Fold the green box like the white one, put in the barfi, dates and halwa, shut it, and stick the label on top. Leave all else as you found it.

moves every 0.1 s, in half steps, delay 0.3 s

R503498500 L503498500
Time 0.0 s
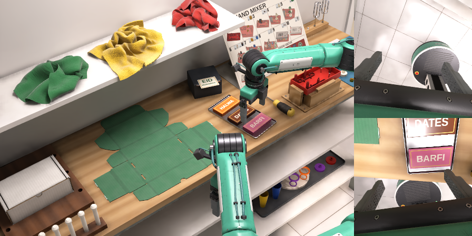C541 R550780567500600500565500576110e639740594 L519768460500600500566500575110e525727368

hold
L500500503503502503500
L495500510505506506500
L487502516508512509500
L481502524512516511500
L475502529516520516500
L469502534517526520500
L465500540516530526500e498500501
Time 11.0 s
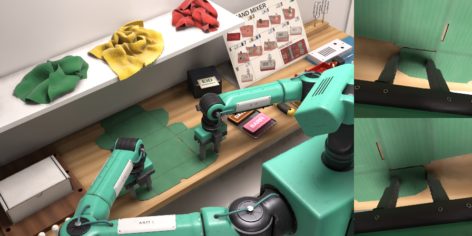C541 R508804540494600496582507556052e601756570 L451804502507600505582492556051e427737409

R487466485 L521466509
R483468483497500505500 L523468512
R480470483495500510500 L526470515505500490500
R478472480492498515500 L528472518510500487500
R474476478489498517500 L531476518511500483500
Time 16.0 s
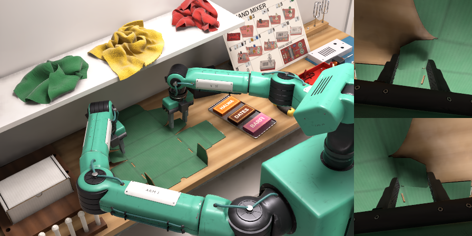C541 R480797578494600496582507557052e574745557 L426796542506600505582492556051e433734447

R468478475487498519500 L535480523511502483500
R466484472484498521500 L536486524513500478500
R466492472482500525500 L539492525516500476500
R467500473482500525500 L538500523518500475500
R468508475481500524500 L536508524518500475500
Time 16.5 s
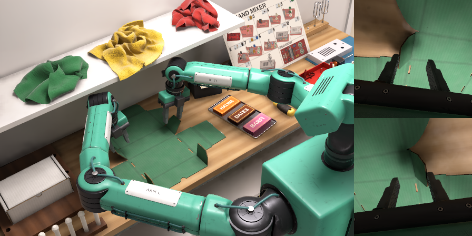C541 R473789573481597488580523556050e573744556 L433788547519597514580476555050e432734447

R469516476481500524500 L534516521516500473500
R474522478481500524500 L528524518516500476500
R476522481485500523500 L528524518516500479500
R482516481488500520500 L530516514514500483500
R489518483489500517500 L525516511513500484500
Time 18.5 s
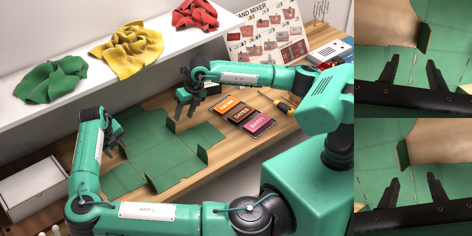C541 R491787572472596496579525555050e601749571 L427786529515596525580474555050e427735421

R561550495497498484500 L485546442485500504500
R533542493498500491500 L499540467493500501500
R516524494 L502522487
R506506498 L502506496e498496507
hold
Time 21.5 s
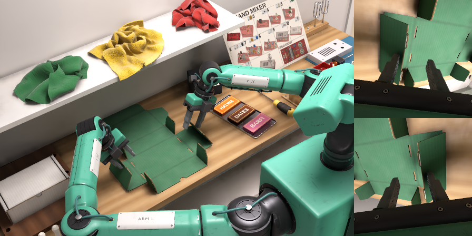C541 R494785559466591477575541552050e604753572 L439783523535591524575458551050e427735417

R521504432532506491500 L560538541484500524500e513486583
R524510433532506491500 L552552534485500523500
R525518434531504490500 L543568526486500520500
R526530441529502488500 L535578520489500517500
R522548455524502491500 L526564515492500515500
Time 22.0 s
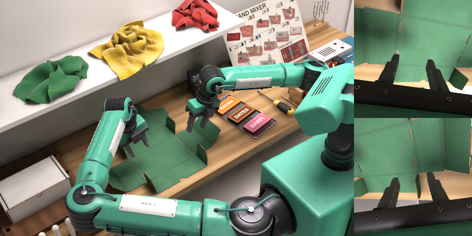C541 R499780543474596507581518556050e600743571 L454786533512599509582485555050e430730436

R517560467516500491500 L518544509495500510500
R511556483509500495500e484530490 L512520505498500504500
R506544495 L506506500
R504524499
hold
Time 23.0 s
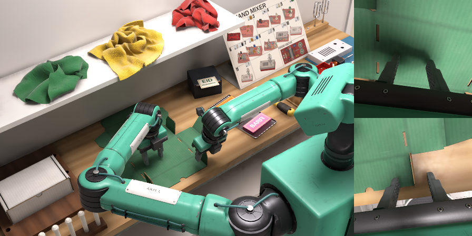C541 R504796532482595526582500557049e593746568 L459801537501600502583498556050e433734447

R503498497 L503498500498500501519
R504498499500500500497
hold
R503498500500500500497
R502498499
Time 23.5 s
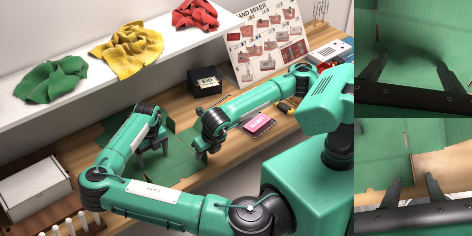C541 R504796532482595526582500557041e593746568 L459801537501600501583499556092e433734448

R502498499500500500497
hold
R503498500500500500497
hold
R503500497500500500497
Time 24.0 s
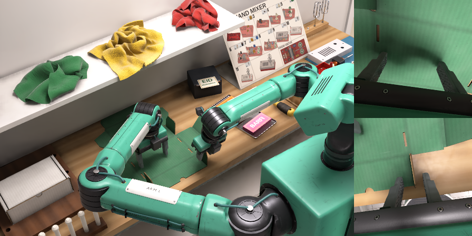C541 R504796532482595525582500557035e592746568 L459801537501600501583499556092e433734448

hold
R502498499498500501497
hold
R503498500500500500497
hold
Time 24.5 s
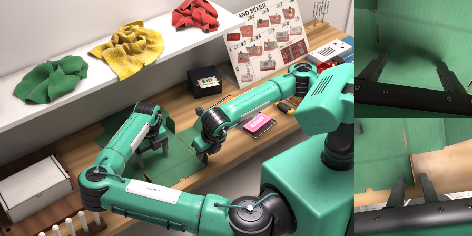C541 R504796532482595525582500557026e593746568 L459801537501600501583499556092e433734448

R504498499501500502497
hold
R503498500500500500497
hold
R502498499500500500497
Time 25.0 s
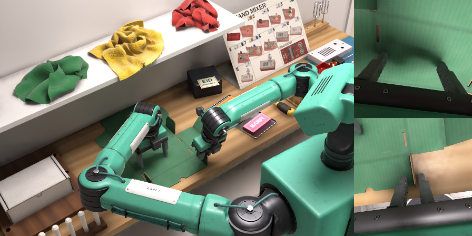C541 R504796532482595525582501557020e593746568 L459801537501600501583499556092e433734448

hold
R502498499500500500497
hold
R503498500500500500497
hold
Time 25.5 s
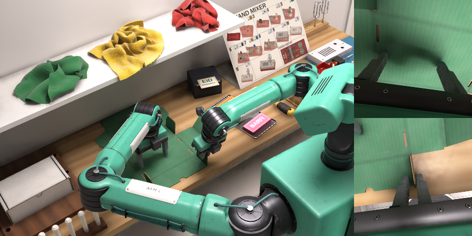C541 R504796532482595525582500557011e593746568 L459801537501600501583499556092e433734448

R504498499500500500497
hold
hold
hold
R500498500 L502504499
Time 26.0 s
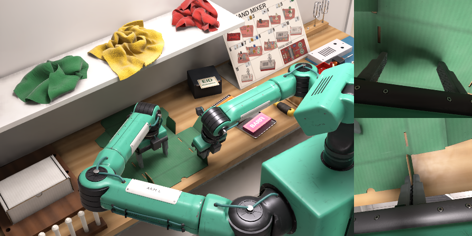C541 R504796532482595525582500557002e593746568 L459801537501600501583499556092e433734448

L500516500
R500498500 L500524500502502499500
R500498500 L502522499
R497494505 L502522499
R490484513497500500500 L502524499
R484474524496502498500
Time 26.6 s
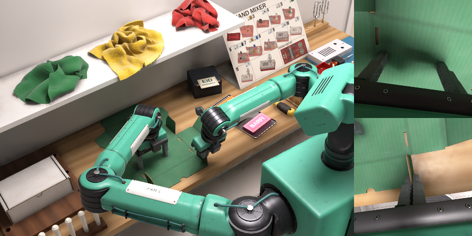C541 R504796532483595525582500557002e592746568 L459804537501600502583499556092e433736448

R479472531497502500508
R476474533498500501500
R474480535497500500500
R474488538496502498500
R473496539493502498500
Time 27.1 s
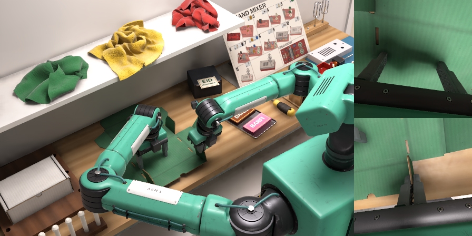C541 R500792538486597521582500558003e591744568 L459804537500600502583499556092e433736448

R473504539493502498500
R474512538495502497500
R477518535496502498500
R479522531496502498500
R480526530499502498500
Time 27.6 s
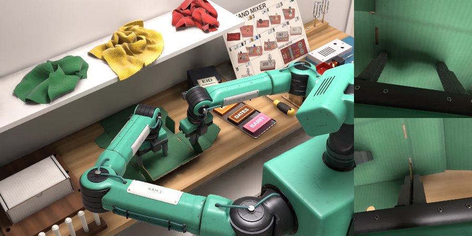C541 R494792546490598514582500557003e588744566 L459804537500600502582499557092e433736448

R482530528499502498500
R487524522499502498500
R493514511
hold
hold
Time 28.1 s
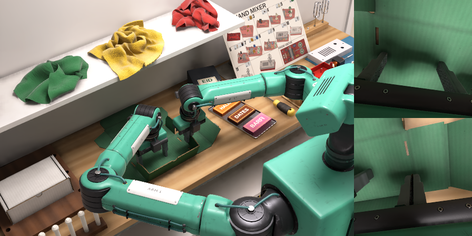C541 R489797553492599510582501557003e585746564 L459804537500600502582499557092e433736448

R500504500501500502535
hold
hold
hold
R498498504
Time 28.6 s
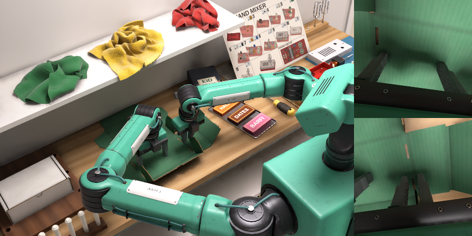C541 R489798553492599511582501557038e586746564 L459804537500600501583499556092e433736448

R491494518499500498500
R480488532496500495500
R465486555495500497500
R454490573495500497500
R448496581496500498500
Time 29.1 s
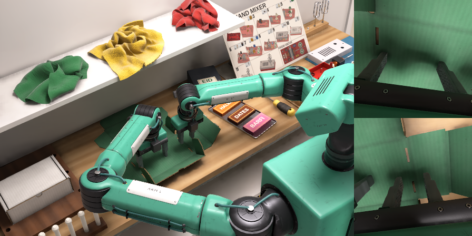C541 R486796558494599509582500557038e583745563 L459804537500600502583499556092e433736448

R446502579496500498500
R456502566
R471502546
R488500523
R499500508
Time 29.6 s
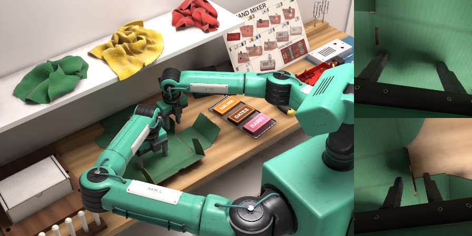C541 R473796577496600505582501557038e566742551 L459804537500600501583499556092e433736448

hold
hold
hold
hold
R500502500
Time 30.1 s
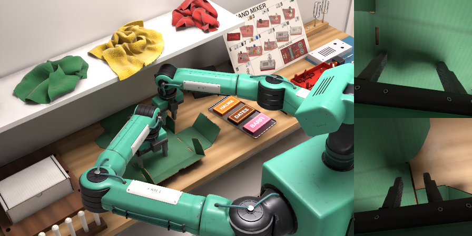C541 R472796579495600506582501557038e563741547 L459804537500600502583499556092e433736448

hold
hold
hold
R503500500499500498497
hold
R502500499500500500497
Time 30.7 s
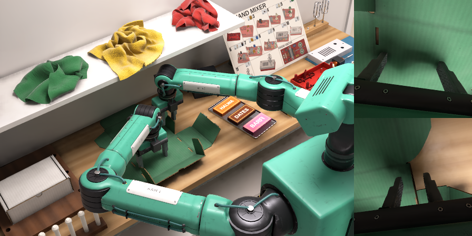C541 R471796579495600506582501557038e563741547 L459804537500600502583499556092e433736448

hold
R503500500500500500497
hold
R500500500500500500497
hold
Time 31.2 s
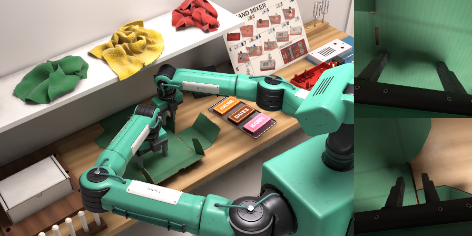C541 R471797579496600505582500557029e562741546 L459804537500600502583499556092e433736448

R503498500500500500497
hold
R503500500500500500497
hold
R502500499500500500497
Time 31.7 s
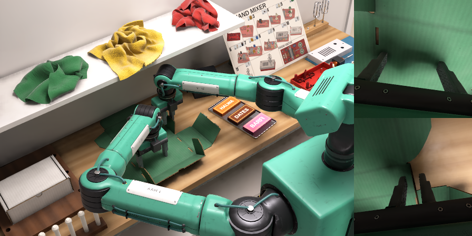C541 R471796579496600505582500557020e562741546 L459804537500600502583499556092e433736448

hold
R503500500500500500497
R503500500
R503500500500500500497
hold
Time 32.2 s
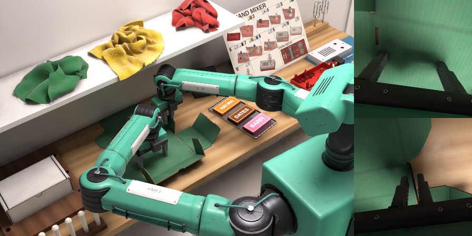C541 R471796579496600505582500557014e562741546 L459804537500600502583499556092e433736448

R503500500500500500497
hold
R502500499500500500497
hold
R504498502501500502500
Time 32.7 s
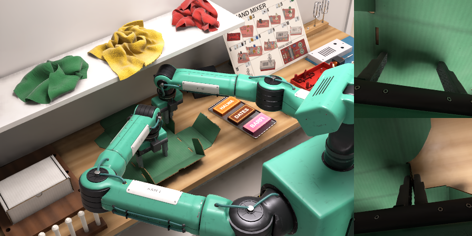C541 R471796579496600505582500557006e562741546 L459804537500600502583499556092e433736448

R506490495507498505500
R510480487512498508500
R518474477516498510508
R521472469513498510500
R523476462511498509500e545498535 L500524497500498500500
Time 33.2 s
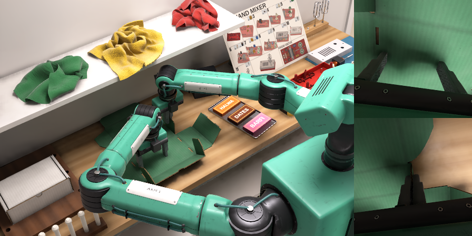C541 R472795578492599511582500557002e568741552 L459804537501600501583499556092e433736448

R525480458509496508500e540500529 Le500506506
R525486455508494506500e532504523
R522494458508496506508
R522504458507498505500
R522514461507498505500
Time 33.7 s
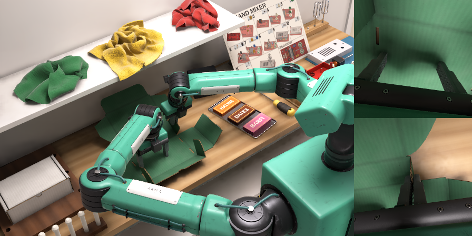C541 R478791571482595524582501557003e581741562 L460804537501600501584499554092e433735448

R519520463504498502500
R517524467501498502500
R517528470
R515528471 L499520498
R507520481 L497502497502492499500
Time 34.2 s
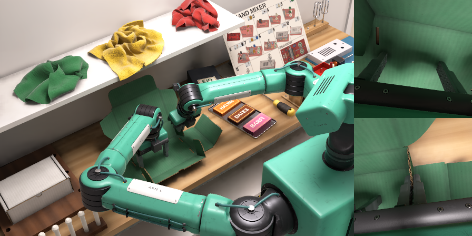C541 R484795562478592531582501557003e587742565 L460804537500600501584499554092e433735448

R502510490 L496478495502488499500
R500504494 L496442493500482500500
L498412488500476500500
L497414481500466500500
R503502497500500500508 L492432475500456500500
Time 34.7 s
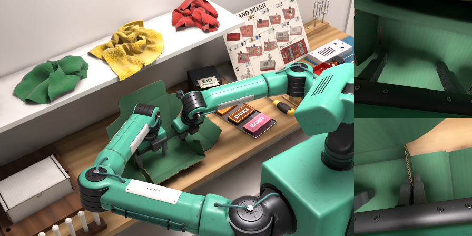C541 R485798559478593530582501558003e588744566 L458799536501600501580499560092e432733446

L487450469500448500500
L485462463500442500500e493484467
L485472463499440498500e493484464
L486476465499438498500
L490484467500438500500
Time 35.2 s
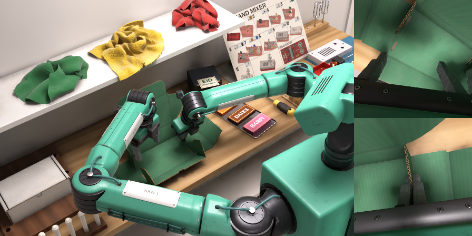C541 R485798559478593530582501558003e588744566 L455781528501600502542498591092e431726438

L495494470500438500500
L499502474500438500500
L502508477499438498500
L502512477499436498500e498498486
L502510480500440500500
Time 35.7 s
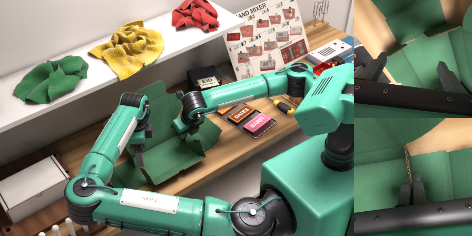C541 R485798559478593530582501558003e588744566 L453779520501600502491498600092e429725429

L503506485498452501500
L502504487500466500500
L502502493500482500500
L503500497
hold
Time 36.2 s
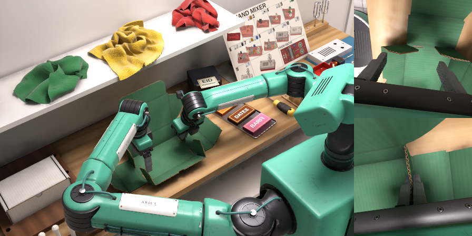C541 R485798559478593530582501558003e588744566 L453782516501600502445499584092e428725425

hold
L501516502500502500478
L498534504498504501500
L493528511
L490512516
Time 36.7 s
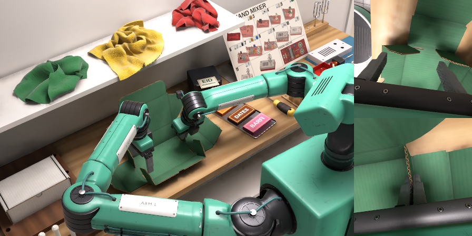C541 R485798559478593530582501558003e588744566 L453783516501600501443500582086e428725425

L487512522
L484514524
L482516525
L484518524
L487522522
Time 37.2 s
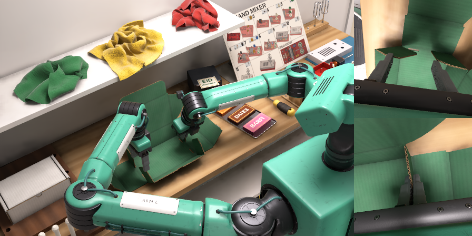C541 R485798559478593530582501558003e588744566 L450785520501600500445501583070e429726430

L487524519
L492528512
L495530507
hold
hold
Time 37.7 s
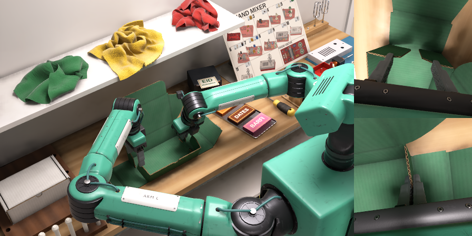C541 R485798559478593530582501558003e588744566 L445787526502600499445502583070e430727434

R502500499500498500510 L502526496
hold
hold
hold
R500494500
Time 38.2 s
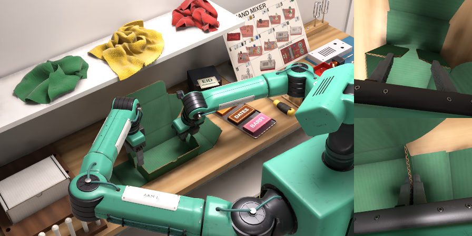C541 R486798559478593530581501558013e588745566 L445787526502600500445501583070e430727435

R502476496
R506454495
R520436499496502501500 L505526496503500500500
R535428507490502503500 L507526499504500499500
R556440523482502507500 L514528504505500496500
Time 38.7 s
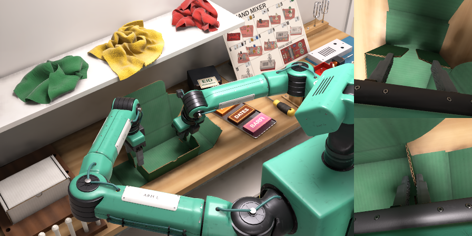C541 R486791558478593530581501558013e589742566 L445787527501600500445501583070e430727435

R572462539479502510500 L519528507508500494500
R576488553483502514500 L522530510508500494500
R572508557490504519500 L518530509506500492500
R566526562495504522500 L514530504505500493500
R558540566499504524500 L507528502
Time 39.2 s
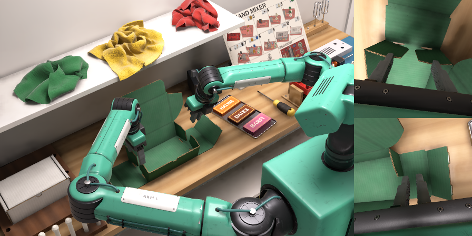C541 R501780566471594518582515556013e608740574 L448787529506600504445500583070e430729435

R545558554498504525500 L504528499502500499500
R530568535497502524500 L503526497
R511564517498502520500
R494552500497502515500
R464536476496502511500
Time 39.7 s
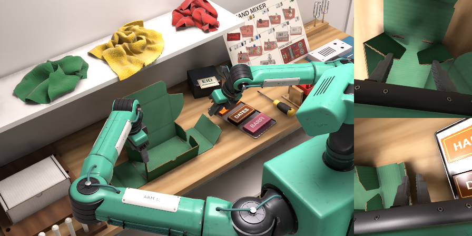C541 R515795581449585516577536552013e635753577 L450787530509599507445499583070e429730434

R440518459495500507500
R449494464497500503500
R472478479498500501500
R483464489503502503500
R480462488507504505500
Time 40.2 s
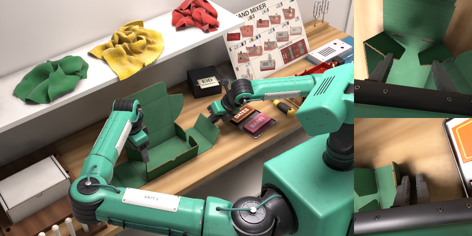C541 R506800575443581514575544550013e630760575 L450788530509599508445499583070e430730435

R476462484508504506500
R476464484508504506500
R485478489505504503500
R493490495
hold
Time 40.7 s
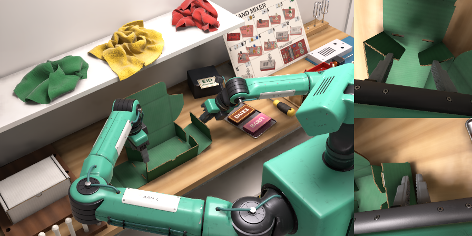C541 R501791572440578520574544550012e625757576 L450788530509599508445499583070e429730434

R499500498
R499500498501500502527 L500524494497500500483
hold
hold
hold
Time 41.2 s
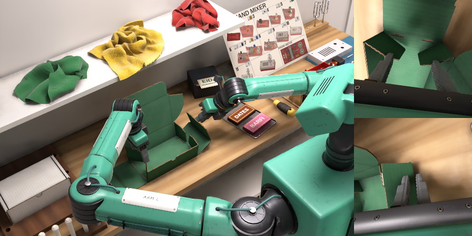C541 R500790571440577522574544550037e625756576 L450788530509599507445499583057e429730434

R496498498
R478490487505504509500 L499516496
R457480474511508517500 L497516500
R435482458511510519500
R426488450507508515500
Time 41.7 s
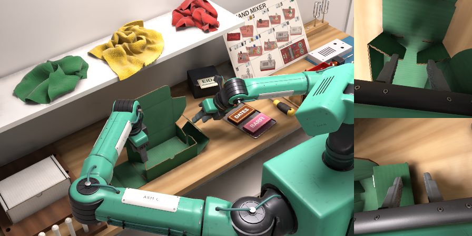C541 R497788569437574525573546550039e623757575 L450788530509599507445499583052e429730435

R438500458504504507500
R457510471
R480510486
hold
hold
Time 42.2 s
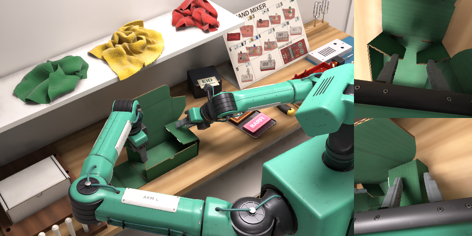C541 R483787560432567531572550548040e609760571 L449788531509599508445499583052e430730435

R499510498507500489500
R496518498516500476500
R495520497520500470500
R496520498518500472500
R497520500516500476500
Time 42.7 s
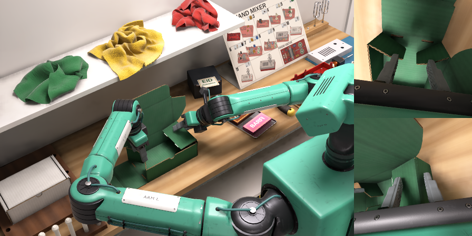C541 R482790559440571537576538552040e604758571 L449788531509599508445499583052e430730435

R500516500515500477500
R500514500513500478500
R500512500513500481500
R505516503513500481500e474498488
R508520506513498481500 Le501500504
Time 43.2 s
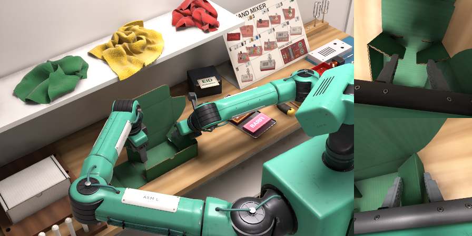C541 R481794559456576547582513556040e593752567 L449788531509599508445499583052e430730435

R513520510510492484500
R513514510508488488500
R511508507505492493500
R507504502502496496500
R504504502
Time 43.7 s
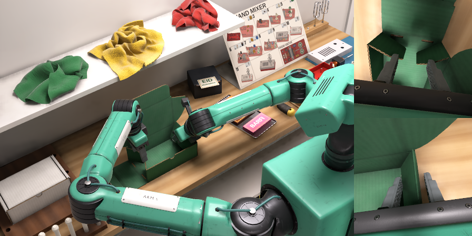C541 R483798560463577553579496561040e590750566 L449788531509599508445499583052e430729435

R504502502
hold
R504502502
R504502502499500498470
hold
